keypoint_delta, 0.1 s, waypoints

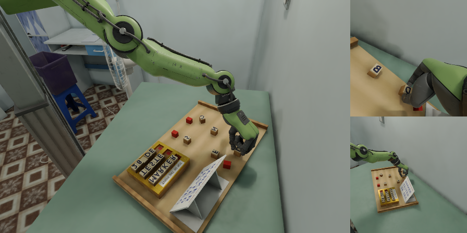R 160 501 413, -15 98 -13, 75 3 -66, 7, tips 15 30 124, 15 62 125, 7 44 69, -10 40 61. Base. Camera 1361, -5 64 76, 100 8 0

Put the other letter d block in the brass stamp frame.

R499483498504501495493500505t502516495i503484494m500500498r500500498
